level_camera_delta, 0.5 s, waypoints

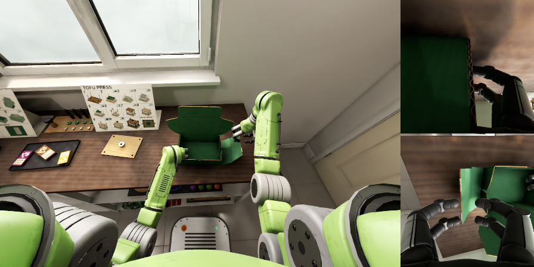R 210 600 399, -19 98 0, -98 -19 -1, 26, tips 19 -21 131, 18 21 130, -18 21 131, -18 -21 131. L -130 752 403, -4 86 51, -100 -4 -1, 10, tips 19 11 127, 18 -15 127, -18 -16 128, -18 5 130. Base. Head 0 54. Camera 764, 0 81 59, 100 0 0

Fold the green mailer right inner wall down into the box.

R540525497500502507501t500500499i500500500m500500500r500499500 L499515499503500502496t500500500i500504498m500505498r500488493 B500500500
